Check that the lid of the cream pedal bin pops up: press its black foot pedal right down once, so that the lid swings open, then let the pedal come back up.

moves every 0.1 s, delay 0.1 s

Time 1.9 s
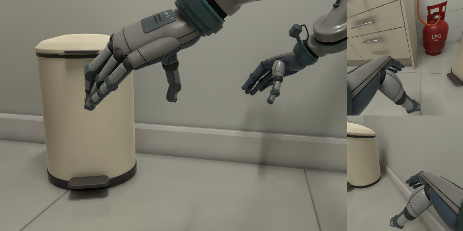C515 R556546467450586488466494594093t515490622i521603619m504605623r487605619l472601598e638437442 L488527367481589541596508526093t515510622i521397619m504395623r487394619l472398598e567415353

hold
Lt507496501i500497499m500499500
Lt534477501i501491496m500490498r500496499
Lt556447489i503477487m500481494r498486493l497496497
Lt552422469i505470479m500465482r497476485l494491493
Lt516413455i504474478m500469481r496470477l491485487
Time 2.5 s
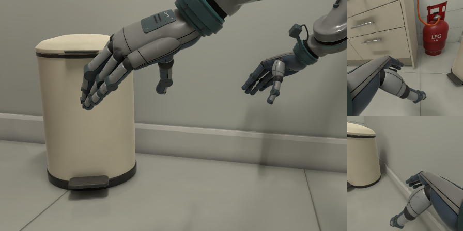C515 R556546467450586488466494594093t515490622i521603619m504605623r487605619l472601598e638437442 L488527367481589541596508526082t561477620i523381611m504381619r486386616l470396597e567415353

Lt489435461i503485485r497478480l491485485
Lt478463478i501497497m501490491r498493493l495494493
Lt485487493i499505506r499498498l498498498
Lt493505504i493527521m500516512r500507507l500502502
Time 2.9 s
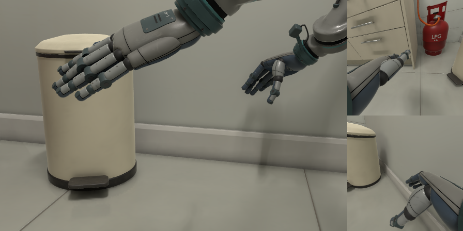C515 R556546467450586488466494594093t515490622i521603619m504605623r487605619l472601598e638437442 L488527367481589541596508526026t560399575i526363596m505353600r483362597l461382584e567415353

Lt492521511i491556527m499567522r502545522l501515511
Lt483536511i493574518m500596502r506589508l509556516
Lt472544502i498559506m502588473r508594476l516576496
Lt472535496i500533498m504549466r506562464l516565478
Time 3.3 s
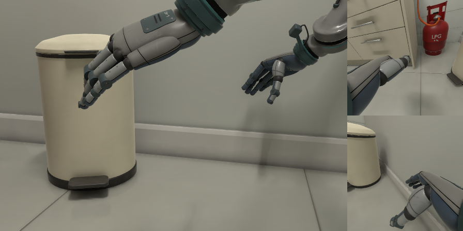C515 R556546467450586488466494594093t515490622i521603619m504605623r487605619l472601598e638437442 L488527367481589541596508526000t546424587i517426623m502432618r487427617l466417602e567415353

Lt482523494i500512498
Lt492510497m500505491r501505491l508509484
Lt496503497m500502496r500502493l503503492
R500503500 L500503500t497502498i500503499l501502495
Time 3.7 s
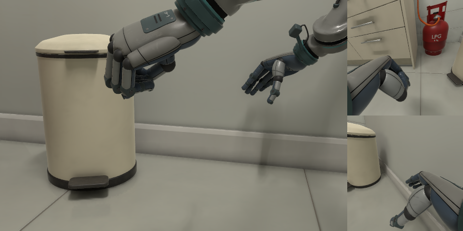C515 R556546467450586488466494594093t515490622i521603619m504605623r487605619l472601598e638437442 L488527367481589541596508526000t524453582i517446620m506463588r491468583l480466575e567415353

R500510500e500510500 L500510500t499502499r500501496e499509501
R500518500e500518500 L500518500t499501499i501503499e500518500
R500522500e500522500 L500522500e500522500
R500521500e500522500 L500521500e500521500
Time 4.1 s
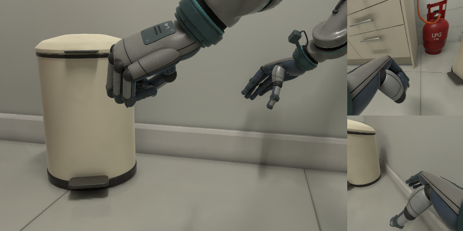C515 R556551467450586488466494594093t515490622i521603619m504605623r487605619l472601598e638444443 L488532366481589541596508526000t522455580i518449619m506464587r491469578l480468571e567422354

R500517500e501518498 L500517500i500501500e503519497
R500509500 L500509500e503511497
hold
hold
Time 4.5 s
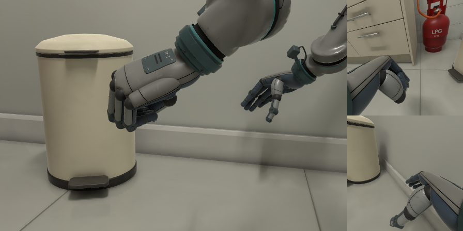C515 R556557467450586488466494594093t515490622i521603619m504605623r487605619l472601598e638449442 L488538367481589541596508526000t522455580i518450619m506464586r491469578l480468571e568427353

hold
hold
L496505509499503501500
L492509518497506503500
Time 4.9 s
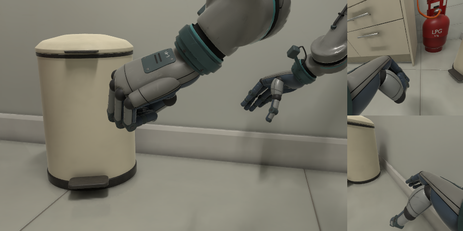C515 R556557467450586488466494594093t515490622i521603619m504605623r487605619l472601598e638449442 L488538367481589541596509526000t522455580i518450619m506464586r491469578l480468571e566428354

L489514527496509505500
L486516534495512506500
L483520539494514507500
L482522542494514507500
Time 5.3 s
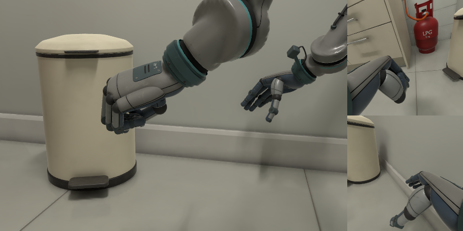C515 R556557467450586488466494594093t515490622i521603619m504605623r487605619l472601598e638449442 L482545379481591537598517510000t522455580i518450619m506464586r491469578l480468571e560436366

L482523543494514507500
L482523543494515508500
L481523543493516508500e483531520
L481523543493515508500e483531517
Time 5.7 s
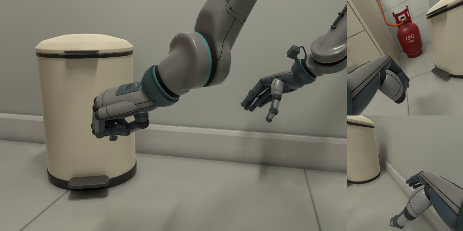C515 R556557467450586488466494594093t515490622i521603619m504605623r487605619l472601598e638449442 L474555398479592533595527486000t522455580i518450619m506464586r491469578l480468571e554450378

L481523541494515508500e486534517
L481525541494515508500e488537517
L481526541494515508500
L481526540494515508500
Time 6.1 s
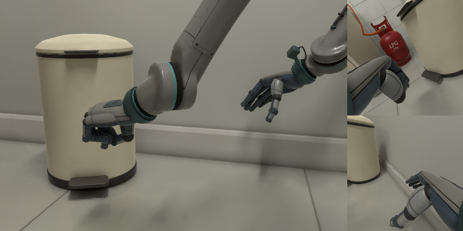C515 R556557467450586488466494594093t515490622i521603619m504605623r487605619l472601598e638449442 L466565416475593529586535462000t522455580i518450619m506464586r491469578l480468571e548465384

L482526535494514508500
L484523529495512507500
L487519523496509505500
L490513515497506504500
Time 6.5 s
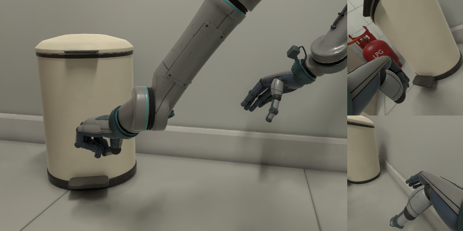C515 R556557467450586488466494594093t515490622i521603619m504605623r487605619l472601598e638449442 L459577430472592526573538443000t522455580i518450619m506464586r491469578l480468571e542479386

L495506507
L498502502500501501500
hold
hold
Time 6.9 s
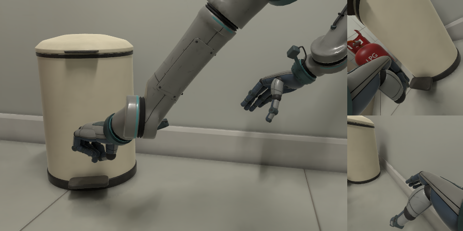C515 R556557467450586488466494594093t515490622i521603619m504605623r487605619l472601598e638449443 L457579433470592526569539440000t522455580i518450619m506464586r491469578l480468571e541482386

L497504503
L493508507
L491512510
L490514512
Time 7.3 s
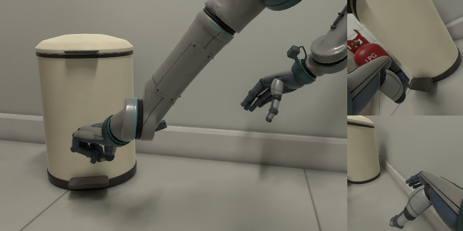C515 R556557467450586488466494594093t515490622i521603619m504605623r487605619l472601598e638449443 L455581435470592526569539440000t522455580i518450619m506464586r491469578l480468571e539487385

L490518511
L492519509
L495518507
L497516504
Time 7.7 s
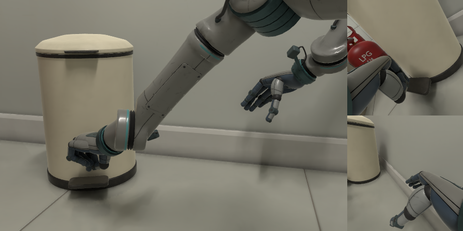C515 R556557467450586488466494594093t515490622i521603619m504605623r487605619l472601598e638449442 L451589440471592526569539440000t522455580i518450619m506464586r491469578l480468571e536498382

L499515501
L500512500
L500512500
L500514500
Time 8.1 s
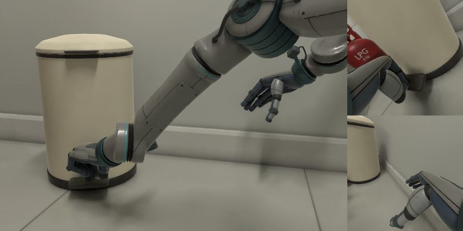C515 R556557467450586488466494594093t515490622i521603619m504605623r487605619l472601598e638449443 L450594440470592526569540440000t522455580i518451619m506464586r491469578l480468571e535503381

L501520498
L502525498i499497501
L503527498i499496501
L503528497i499494502
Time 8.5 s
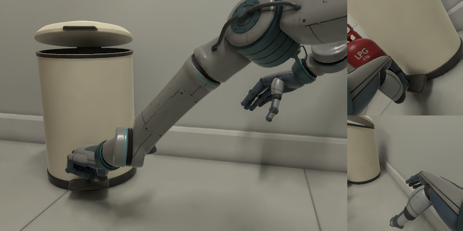C515 R556557467450586488466493594093t515490622i521603619m504605623r487605619l472601598e638449443 L450597441469591528569541440000t522455580i518454618m506464586r491469578l480468571e535508380

L503526497
L503523497i499493502
Li499493502
L502513498
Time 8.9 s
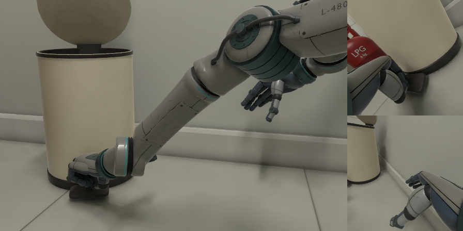C515 R556557467450586488466493594093t515490622i521603619m504605623r487605619l472601598e638449443 L450601441470591527569541440000t522455580i518452619m506464586r491469578l480468571e535512378

Li499493502
hold
L502512498
L502508498i498492502
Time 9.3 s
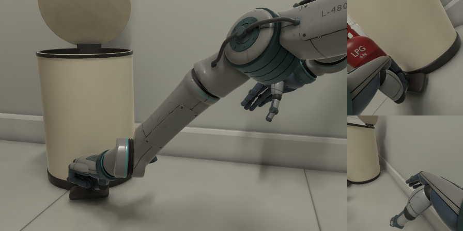C515 R556557467450586488466493594093t515490622i521603619m504605623r487605619l472601598e638449443 L450601441470591527569541440000t522455580i518452619m506464586r491469578l480468571e535512378

L502502498
L501497498i499492502
L500491499i498490502
L500487500i500499500
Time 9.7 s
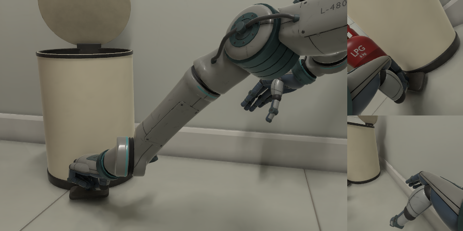C515 R556557467450586488466494594093t515490622i521603619m504605623r487605619l472601598e638449442 L450600440470592526569539440000t522455580i517445621m506464586r491469578l480468571e535508380

L500487501i500502500
L500488501i501504499
L501487500i500504499
L501483498i501505499
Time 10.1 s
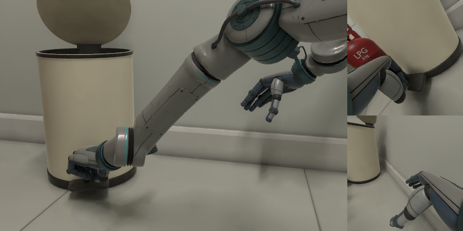C515 R556557467450586488466494594093t515490622i521603619m504605623r487605619l472601598e638449442 L450595440470592526569540440000t522455580i517445621m506464586r491469578l480468571e535502381

L502479495i501506498e505477507
L507473489i501504499
L512470483
L516470476i500501500
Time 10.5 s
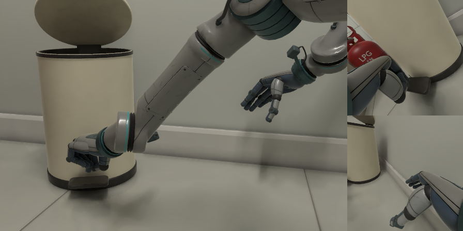C515 R556557467450586488466494594093t515490622i521603619m504605623r487605619l472601598e638449443 L453584437470592526569540440000t522455580i518451619m506464586r491469578l480468571e539488385

L520473471i500499500
L522474468
L522476467
L522480467
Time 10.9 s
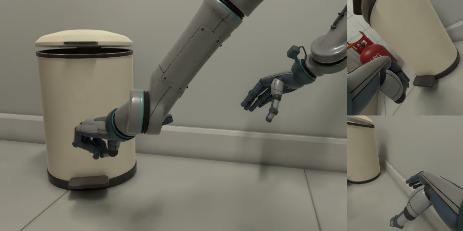C515 R556557467450586488466494594093t515490622i521603619m504605623r487605619l472601598e638449443 L461572424470592526569540440000t522455580i518450619m506464586r491469578l480468571e545472386

L521483469
L516487476e502476490
L512491483e498481489
L507496490
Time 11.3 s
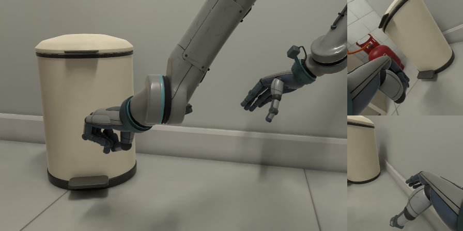C515 R556557467450586488466494594093t515490622i521603619m504605623r487605619l472601598e638449443 L469565413470592526569540440000t522455580i518450619m506464586r491469578l480468571e548461383

hold
hold
hold
Lt499500502i499498501m500500501
Lt498503515i499485504m500496507r500499503l500500501
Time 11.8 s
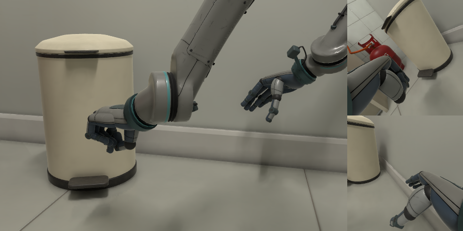C515 R556557467450586488466494594093t515490622i521603619m504605623r487605619l472601598e638449443 L470565411470592526569539440000t522455580i518449620m506464587r491469578l480468571e548461382

Lt496521535i500465503m498475528r498490524l499496512
Lt495542539i503456500m498456535r497462542l494475531
Lt495552526m497444527r498437537l490449531
Li504479496m500458511r498437517l492438514
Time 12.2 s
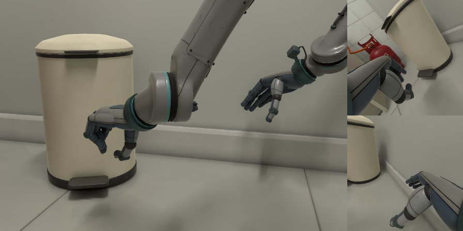C515 R556557467450586488466494594093t515490622i521603619m504605623r487605619l472601598e638449442 L470565411470592526569539440060t516491622i519407622m504424622r489436619l474446601e548461382

Li502490497m500476501l497454498
Lm501486499l501480495
Lr500494499l502494498
Ll501498499
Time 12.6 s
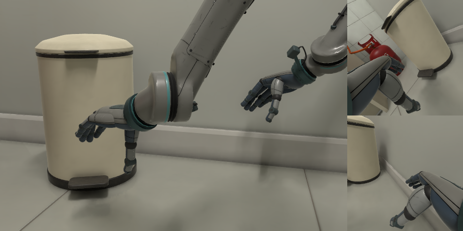C515 R556557467450586488466494594093t515490622i521603619m504605623r487605619l472601598e638449442 L470565411470592526569539440093t515510622i521397619m504396623r487395620l472402600e548461382

Lr500499500l500497498
hold
hold
hold
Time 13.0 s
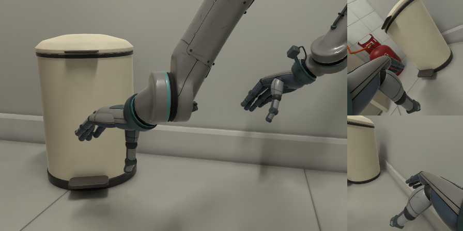C515 R556557467450586488466494594093t515490622i521603619m504605623r487605619l472601598e638449443 L470565411470592526569539440093t515510622i521397619m504395623r487394620l472399599e548461382

hold
hold
hold
hold
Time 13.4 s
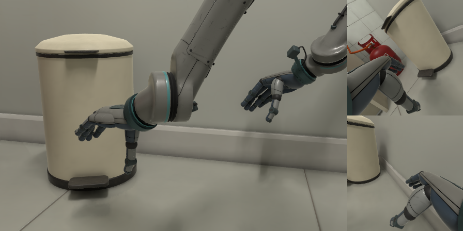C515 R556557467450586488466494594093t515490622i521603619m504605623r487605619l472601598e638449443 L470565411470592526569539440093t515510622i521397619m504395623r487394620l472399598e548461382

done
